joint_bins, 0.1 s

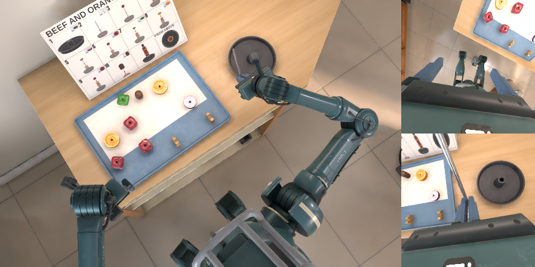R joints 142 91 -117 122 -100 84 39, 425 -420 983, 57 -9 -81, -15 -99 0, 5. L joints 156 20 -125 78 -32 101 -135, 399 120 1166, 0 0 -100, 0 -100 0, 110. Torso joints 261. Base. Camera 210 3 2153, 15 -17 -97, -73 -69 0

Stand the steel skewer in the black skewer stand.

125 136 129 136 104 128 145 0 128 128 128 128 128 128 128 255 128 128 128 128
